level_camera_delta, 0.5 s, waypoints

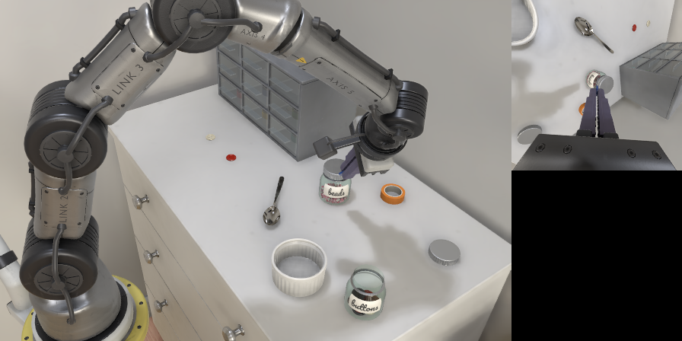R 152 524 669, -11 82 56, -16 -57 81, 3. Camera 635, 0 62 79, 100 1 0

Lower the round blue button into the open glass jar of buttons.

R507504310432500486497
